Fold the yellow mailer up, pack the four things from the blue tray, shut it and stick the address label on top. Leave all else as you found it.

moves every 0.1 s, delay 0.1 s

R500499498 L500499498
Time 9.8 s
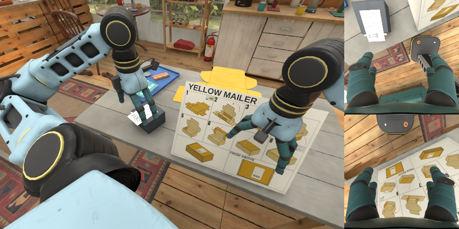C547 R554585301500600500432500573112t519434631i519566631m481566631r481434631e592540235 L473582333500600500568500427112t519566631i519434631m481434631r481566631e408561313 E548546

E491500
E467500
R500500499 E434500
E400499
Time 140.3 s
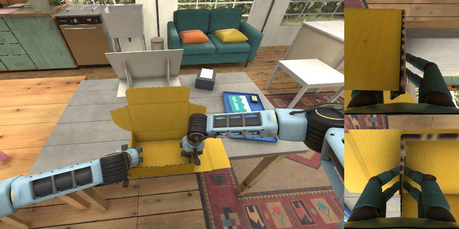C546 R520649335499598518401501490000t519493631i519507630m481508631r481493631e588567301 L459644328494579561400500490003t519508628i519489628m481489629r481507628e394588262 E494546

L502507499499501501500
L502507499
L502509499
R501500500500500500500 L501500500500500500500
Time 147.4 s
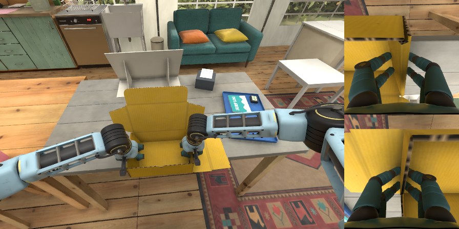C546 R520649334499598518400500490000t519493631i519507630m481509631r481494631e588567301 L458641327496592538400499492025t519514631i519473631m481476631r481514630e395584268 E494546

L501471497529500502500t500486494i500523493m500520493r500479491
L501478498521500501500t500480489i500535484m500531484r500470481
L501488498t500481489i500531483m500532481r500471480
L500499499t500484491i500525486m500532480r500476482
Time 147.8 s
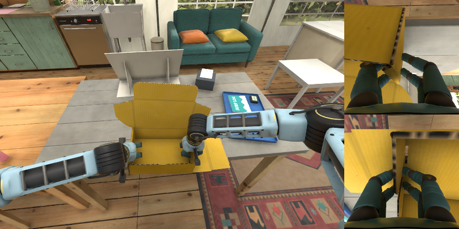C546 R520649335499598518400500490000t519493631i519507630m481508631r481493631e588567301 L458633327495579561400500492003t518505627i519486628m481484629r481503627e392584264 E494546

L500505499r500477483
L500508500
L501509499m500532480
hold
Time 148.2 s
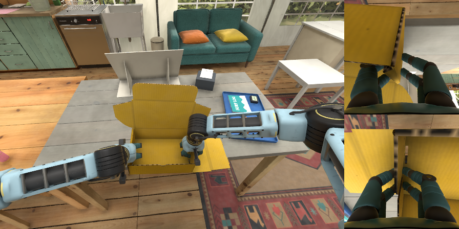C546 R520649335499598518400500490000t519493631i519507630m481508631r481493631e588567301 L458636327495579561400500492003t518505627i519486628m481484629r481503627e392585263 E494546

Rt499508496m501493497r501508497
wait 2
L500500500
L500502500
L500504500
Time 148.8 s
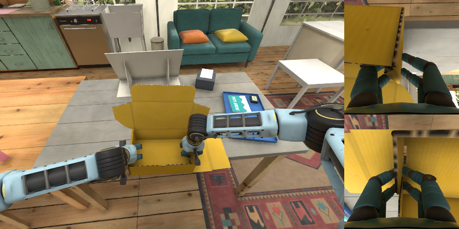C546 R520649335499598518400500490000t518493631i519507630m481508631r481493631e588567301 L458637327495579561400500492003t518505627i519486628m481485629r481503627e392585263 E494546

L501506499
L501507499
L501507499
L501507499
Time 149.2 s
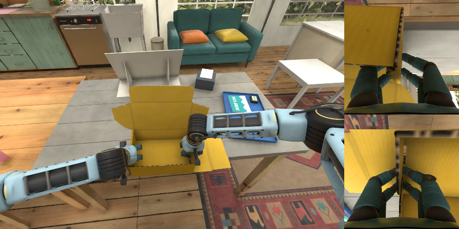C546 R520649335499598518400501490000t518493631i519507630m481508631r481493631e588567301 L458639327495579561400500491003t519505627i519486628m481485629r481504627e392586263 E494546

L501507499t500485492m500531479r500475482
L501507499
L501507499
L501507499
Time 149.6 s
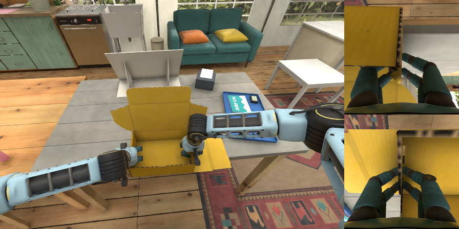C546 R520649334499598518400501490000t518493631i519507630m481508631r481493631e588567301 L458641327495579561400500491003t519505627i519486628m481486628r481505627e393587262 E494546

L501507499
L501508499
L501510499
L501499499
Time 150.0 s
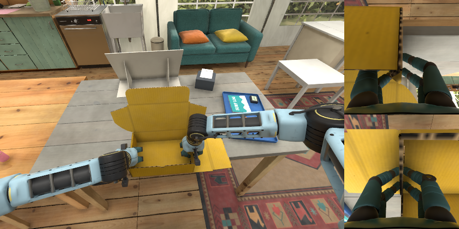C546 R520649335499598518400501490000t518493631i519507630m481508631r481493631e588567301 L458642328495579561400500491002t518505627i519487627m481486628r481505628e393587263 E494546

Lt500484490i500526485m500528483r500472479
hold
hold
hold
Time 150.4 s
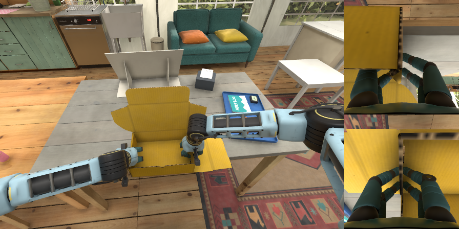C546 R520649334499598518400501490000t518493631i519507630m481508631r481493631e588567301 L458642328495579561400500491002t519505627i519486627m481486628r481505627e393587262 E494546

hold
Rt500505498i500493496m500496498r501504498 Lt500488494i500521490m500523488r500478485
Rt500501500i500499500m500499500r500501500 Lt500491496i500516493m500518491r500482489
Rt500498500i500502500m500502500r500498500 Lt500493497i500513495m500514493r500485491
Rt500496500i500504500m500504500r500496500 Lt500495498i500510496m500512495r500488493
Rt500491500i500508500m500509500r500490500 Lt500496498i500508497m500510495r500489494
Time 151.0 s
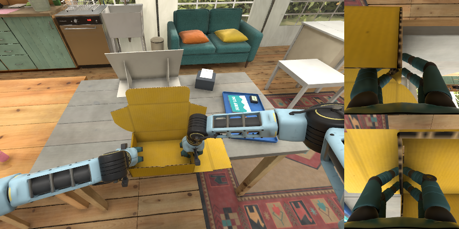C546 R520649335499598518400501490002t518491631i519509631m481510631r481492631e588567301 L458642328495579561400500491004t519506627i519486628m481486628r481505628e393587262 E494546

Rt500491500i500508500m500507500 Lt500496499i500507498m500509496r500490495
Rt500491500r500494500 L500500499t500497499i500507498m500508497r500491496
Rt500494500 Li500506498m500507497r500492496
R501491499
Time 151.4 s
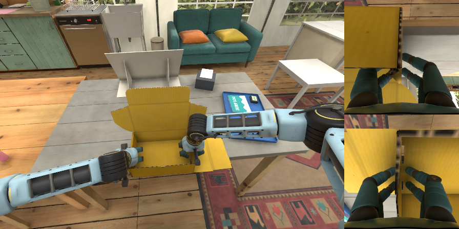C546 R520649334499598518400501490019t518481631i519516631m481517631r481483631e588567301 L458642327495579561400500491005t519506628i519485628m481485629r481506628e393587262 E494546

R502475499t501498500m500499500r500501500 Lt500498499i500505498m500507497r500493496
R502458499t500504499i500495499m500493498r500506498
R503449499t500509498i500489497m500488496r500512496 Lm500506497
R497449500500499503500t500504500i500496500m500496500r500504500 Lr500493497
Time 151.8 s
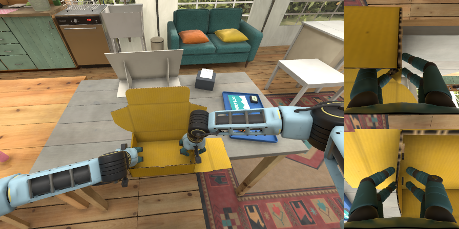C546 R520641334498598518400500490018t519481630i519515630m481514630r481486630e591562300 L458642327495579561400500491005t519506627i519485628m481485629r481506628e393587262 E494546

R486454501500498510500t500503501i500498501m500498501r500502501 Li500505499
R471463501501497519500t500502501i500499502m500500502r500500502e508491496 L500500499501500500500r500494497
R457474502501496528500t500504501i500498501m500498501r500503501 Lm500506498
R447482502501495534500t500504500i500496500m500497500r500504500
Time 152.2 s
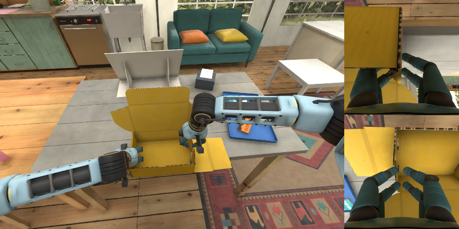C546 R515626335485597518402488488008t519487631i519511631m481510631r481490631e594559299 L458642327495579561400500491005t519506627i519485628m481485629r481506628e393587262 E494546

R441488503501494537500t500505500i500495500m500496500r500504500
R439491504502494536500t500505500m500496500r500504500
R437495505502495530500t500505500i500496500m500496500
R436499507502497524500t500501499i500498499m500498499r500502499
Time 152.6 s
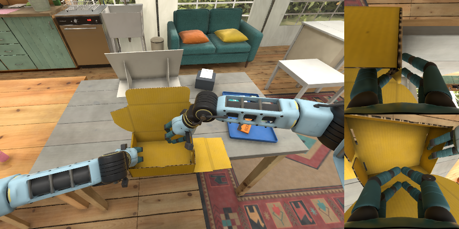C546 R494622336448584517415451482000t519492631i519506631m481507631r481493631e592566299 L458642327495579561400500491005t519506627i519485628m481485629r481506628e392587262 E494546

R435504507501497520500t500506497i500491496m500491496r500510496e463521513
R434506508501498518500t500504498i500494497m500493497r500507497
R435507508501498517500i500494498m500494498 Li500505498
R444506506501498514500
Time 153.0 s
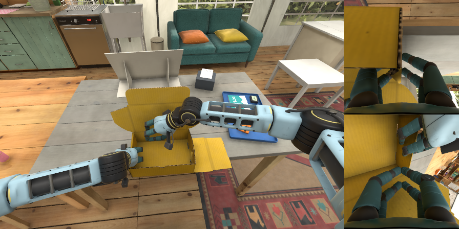C546 R472623338430570515428434479000t519493631i519505631m481506631r481494631e579573303 L458642327495579561400500491005t519506627i519485628m481485629r481506628e393587262 E494546

R464504503
Rt500503499i500495498
Rr500505498
hold
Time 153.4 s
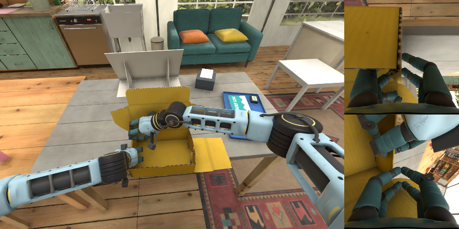C546 R461624340424563514435427477000t519493631i519505631m481507631r481494631e573576303 L459642327495579561400500491005t519506627i519485628m481485629r481506628e393587262 E494546

Rm500495498
R500501499t500503499
R496505498i500496498
R492511497
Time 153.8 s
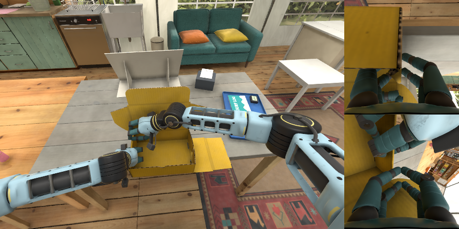C546 R460625340424563514436427477000t519493631i519505631m481506631r481494631e572577303 L458642327495579561400500491005t519506627i519485628m481485629r481506628e393587262 E494546

R492513497
R495512498t500502499r500505498
R498510499 Lr500495498
R500509499m500496498r500504498
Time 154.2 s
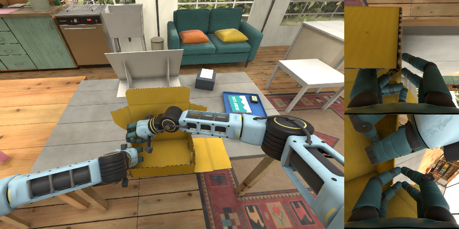C546 R458629339424563514436427477000t518493631i519506631m481506631r481494631e570579303 L458642327495579561400500491005t519506627i519485628m481485629r481506628e393587262 E494546

R501507499
Rt500508495i500483490m500484490r500517490 Lr500494497
Rt500516489i500469478m500471478r500530478
Rt501520485i500463469m500465470r500535469
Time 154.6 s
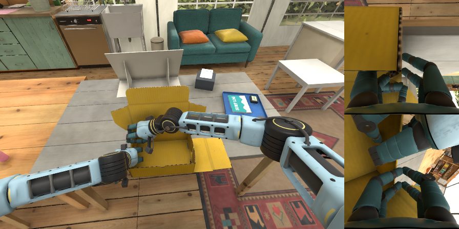C546 R458630340424563514436427477000t518497628i519507631m481505630r481495630e569580303 L458642327495579561400500491005t519506627i519485628m481485629r481506628e393587262 E494546

Rt501514490i500469477m500471478r500529477
Rt501508495i500477485m500480486r500520486
Rt500501499i500487492m500489493r500511493
Rt500495502i500497498m500499498r500502498
R500504498t500491504i500503502m500505502r500495502
R500507498t501490504i500503502m500505502r500495502
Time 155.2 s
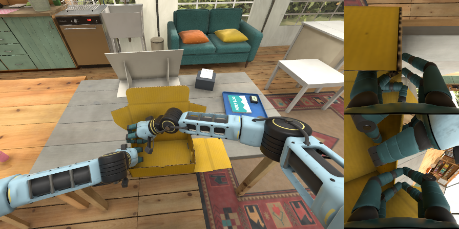C546 R458630340424563514436427477000t518497627i519508630m481507629r481494629e569580303 L458642327495579561400500491005t519506627i519485628m481485629r481506628e393587262 E494546

R501508498i500502501m500505502 L501500500500500501500t500499500i500503499m500503499r500496498
Ri500499500m500502501r500499501 Lt500499500i500501500m500501500r500499500
R500507498m500499500r500501500 Lt500502500i500498500m500498500r500502500
Rt501486505i500499499m500502500r500498500 Lt500502500i500497500m500497500r500502500
